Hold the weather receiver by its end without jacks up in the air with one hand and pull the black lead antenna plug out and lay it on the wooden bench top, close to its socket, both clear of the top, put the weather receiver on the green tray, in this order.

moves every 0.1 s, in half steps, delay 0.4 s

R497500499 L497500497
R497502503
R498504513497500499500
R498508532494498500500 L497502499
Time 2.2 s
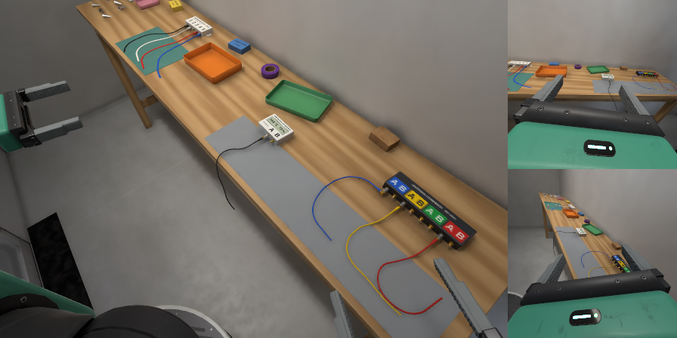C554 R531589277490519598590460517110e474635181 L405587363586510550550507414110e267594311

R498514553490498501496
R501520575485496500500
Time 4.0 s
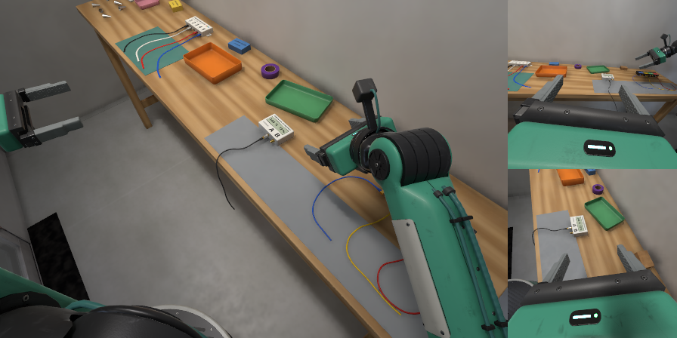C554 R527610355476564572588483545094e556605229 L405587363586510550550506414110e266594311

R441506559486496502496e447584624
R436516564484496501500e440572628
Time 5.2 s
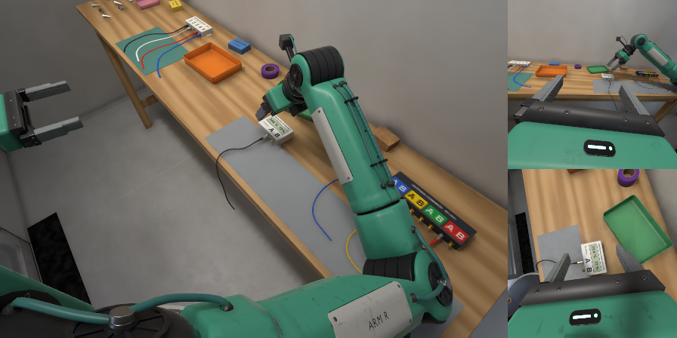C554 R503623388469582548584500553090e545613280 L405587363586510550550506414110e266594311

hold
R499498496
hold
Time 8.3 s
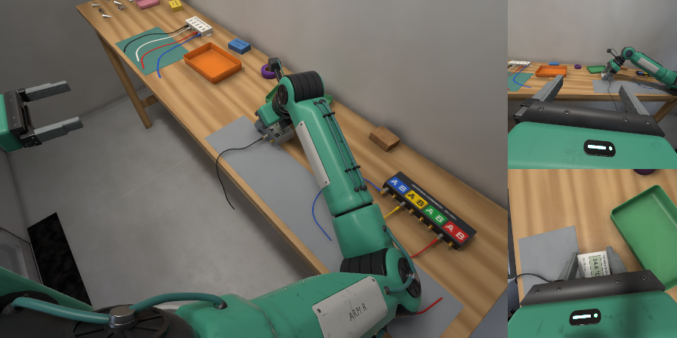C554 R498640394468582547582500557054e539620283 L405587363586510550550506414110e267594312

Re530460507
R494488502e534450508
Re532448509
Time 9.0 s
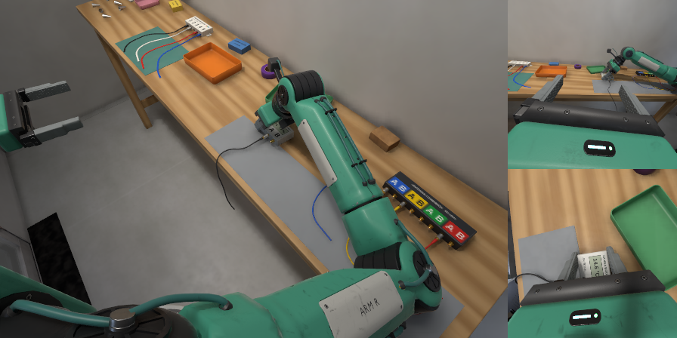C554 R498640394468582547582500557054e546611283 L405587363586510550550507414110e266594311

R499490503
R502492506
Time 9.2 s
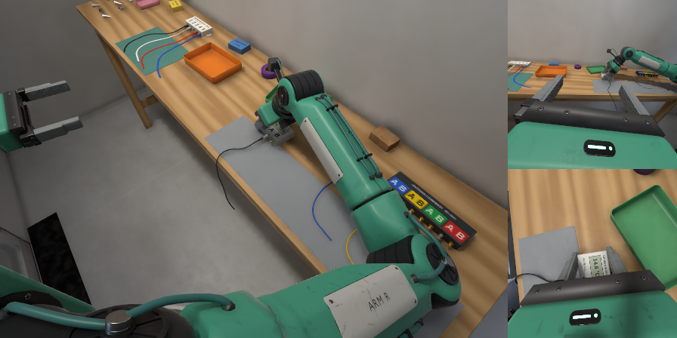C554 R498640394468582547582500557054e547608283 L405587363586510550550506414110e266594311

R504492507
R507494508
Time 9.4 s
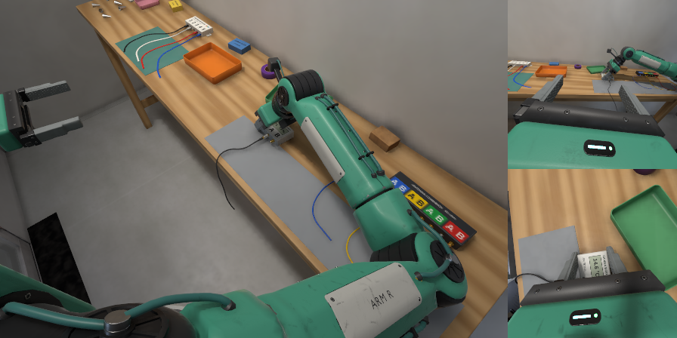C554 R498640394468582547582500557054e548608283 L405587363586510550550506414110e266594311

R512496511
R514496512
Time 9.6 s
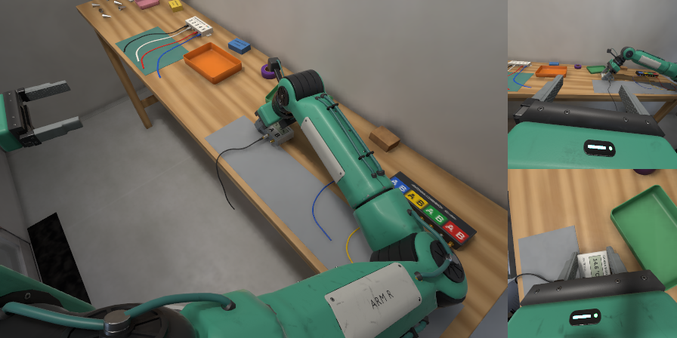C554 R498640394468582547582500557054e548608283 L405587363586510550550506414110e266594311

hold
hold
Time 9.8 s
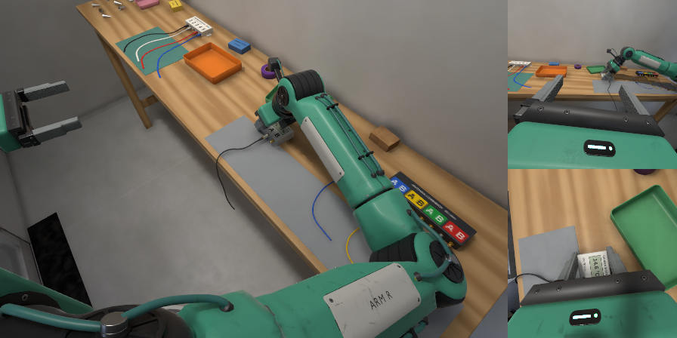C554 R498640394468582547582500557054e548608283 L405587363586510550550506414110e266594311

R514496512
R516496512
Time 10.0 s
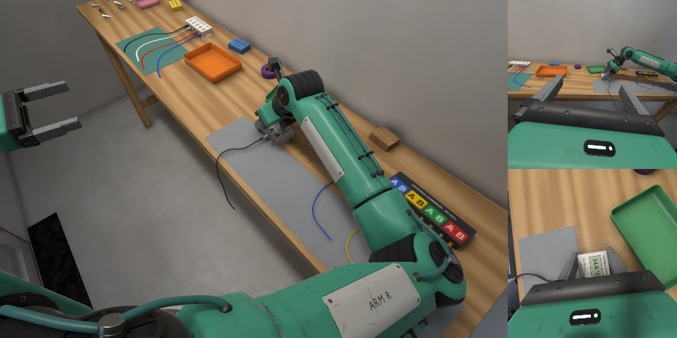C554 R498640394468582547582500557054e548608283 L404587363586510550550506414110e266594311

R519496513
hold
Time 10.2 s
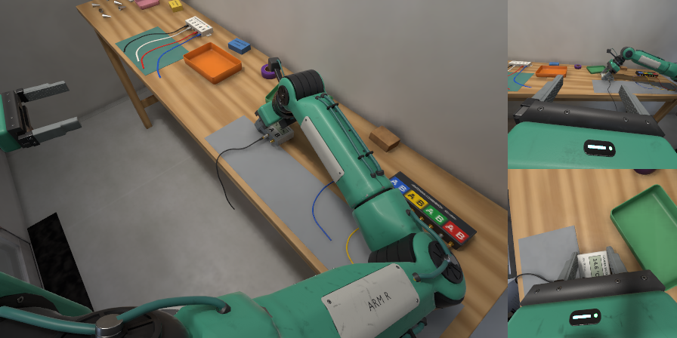C554 R498640394467582547582501557054e548608283 L404587363586510550550506414110e266594311

R521496512
R521496514
R523496514502500499500
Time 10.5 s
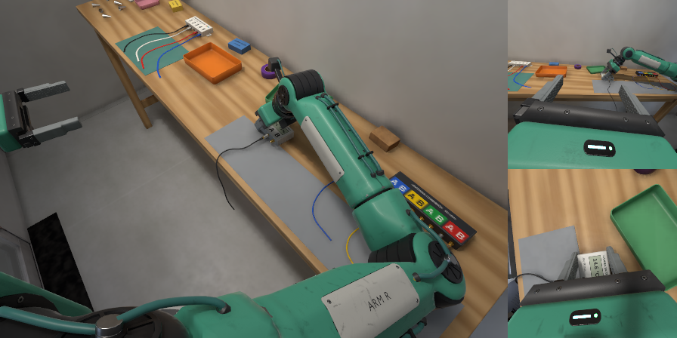C554 R498640395467582546582501557054e548608283 L405587363586510550550506414110e267594312

hold
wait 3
R523496514504500499500
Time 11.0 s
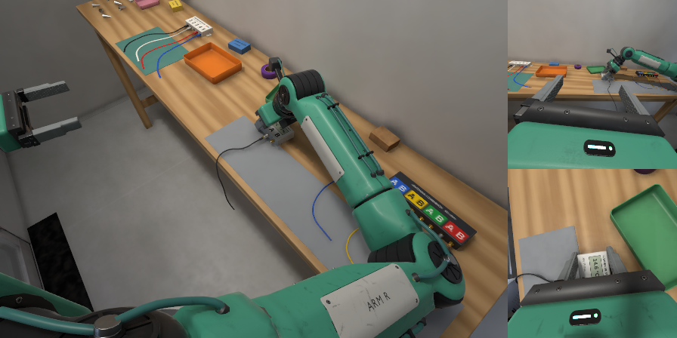C554 R498640395467582546583501556054e548608283 L404587363586510550550506414110e267594312

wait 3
R523496514504500499500
hold
hold
R523496514
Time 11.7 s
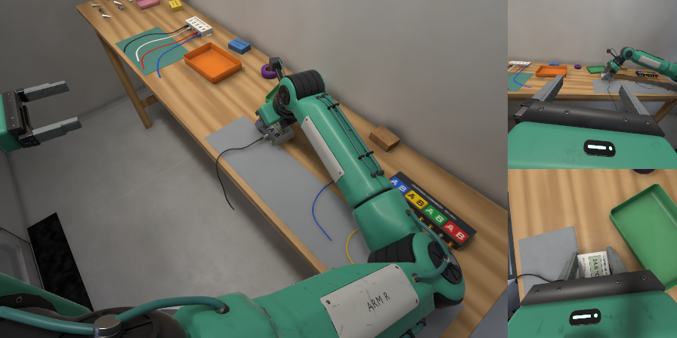C554 R498640395467582547583501556054e548608283 L404587363586510550550506414110e267594312

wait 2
R523496514
hold
R495496497501502497500 L492500496
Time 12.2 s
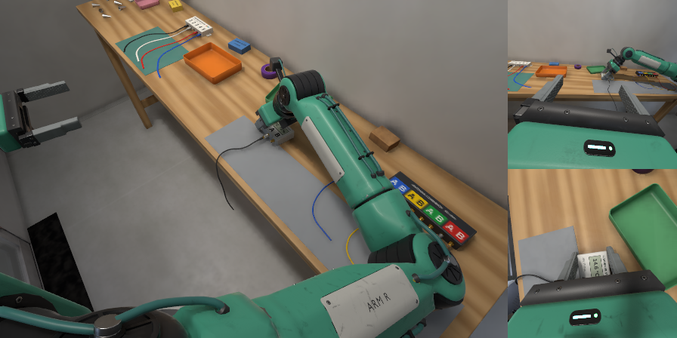C554 R498640395467582547583502555054e548608283 L404587363586510550550506414110e267594312

R493496498 L492500496
R495498497500500500500
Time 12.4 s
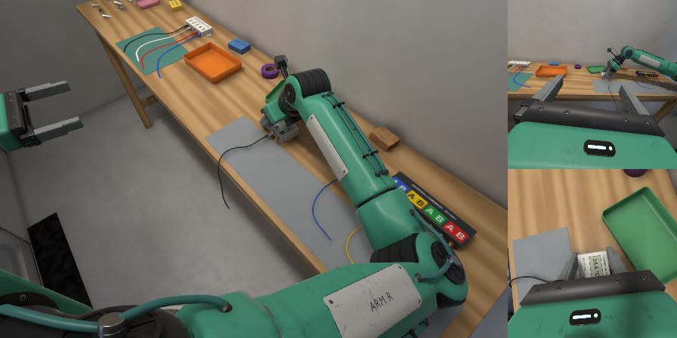C554 R502640397467582548583500556054e548607283 L405587363586510550550506413110e267594312

L497502497
R501498497 L499502498
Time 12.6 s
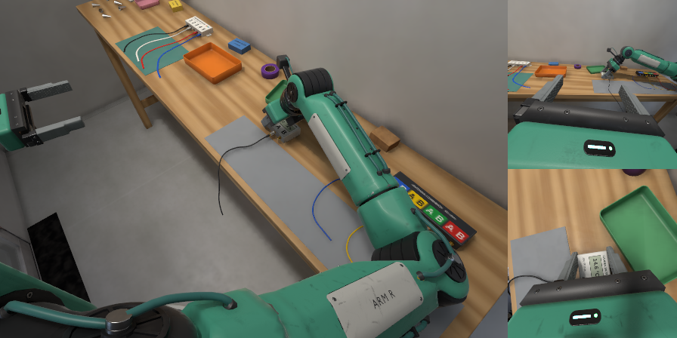C554 R502640397468582548583500556054e548607283 L405587363586510550550506413110e267594312

hold
hold
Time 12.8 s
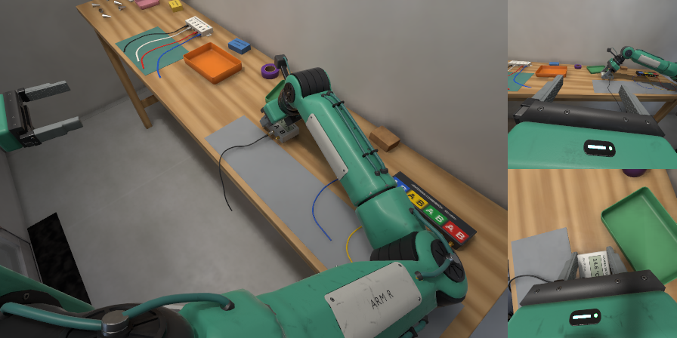C554 R502640397468582548583500555054e548607283 L405587363586510550550506414110e266594311

hold
hold
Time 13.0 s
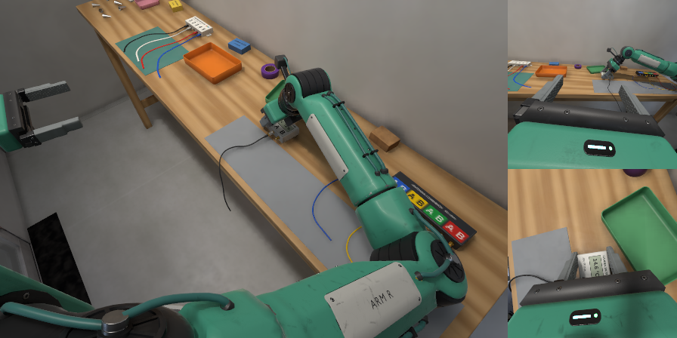C554 R502640397468582548583500555054e548607283 L405587363586510550550506414110e266594311

hold
R497490499 L504502501
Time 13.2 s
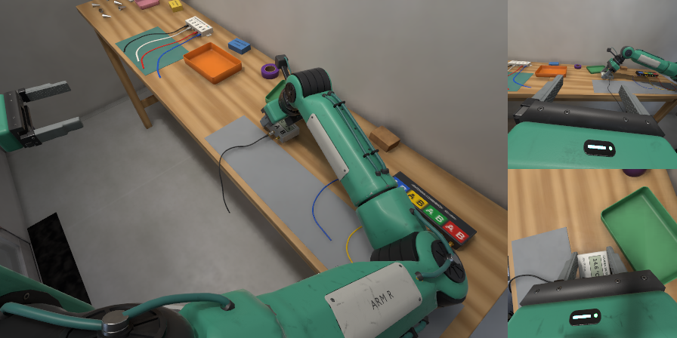C554 R502640397468582548583500555054e548607283 L405587363586510550550506414110e266594311

R497480499 L516506505499500503492
R499460498 L535512512495500506500
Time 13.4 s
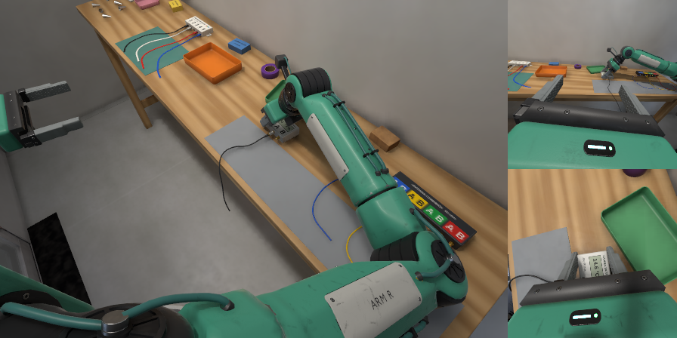C554 R502640397468582548583500555054e548607283 L405587363586510550550506414110e266594311

R500444500 L554516517494498506491
R502432520 L572520521494498506500
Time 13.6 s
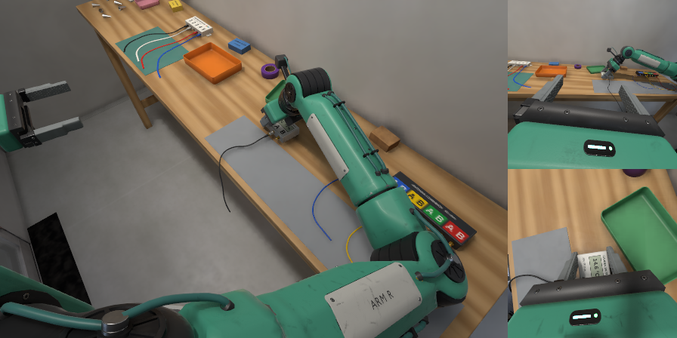C554 R502640397468582548583500555054e548607283 L405587363586510550550506414110e266594311

R504430541e483474554 L586524525492498509490
R505440549 L594526531489498512500
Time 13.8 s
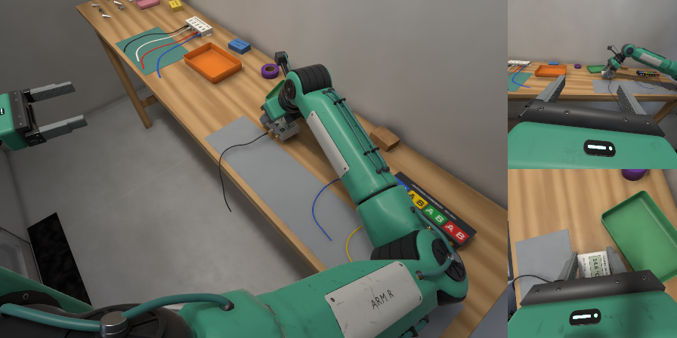C554 R502637397468582548583500555054e548607283 L408588364586511550550506414102e268595313

R505452542 L594526531489498512491e615518585
R503466529 L595526529491498511500
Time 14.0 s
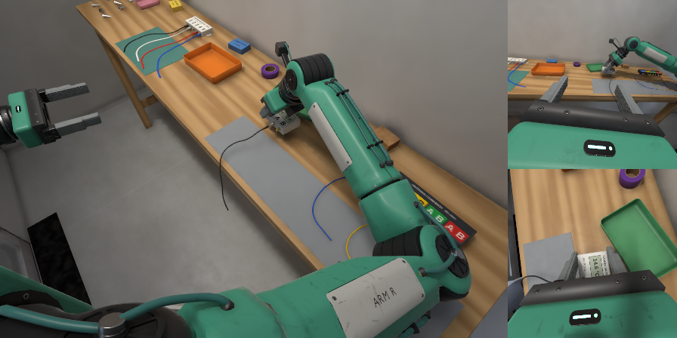C554 R502630397468582548583500555054e549605284 L414589366585515551550506414093e274597320

R501480516 L593526527491498511490
R498490507 L593524527489498512500
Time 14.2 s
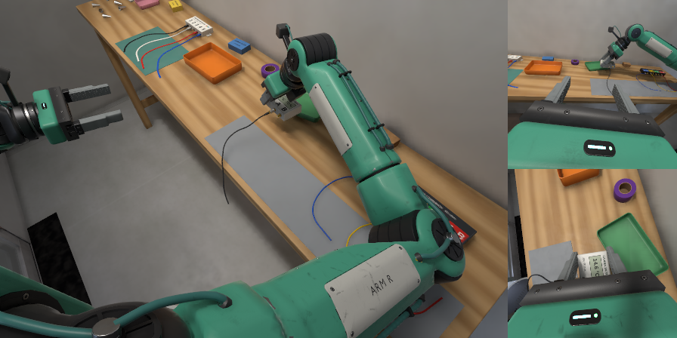C554 R503622404468582548583500556054e547601292 L427593370584521551551504414083e289601332

L593524529489498512491
L592524532491498511500e617494545
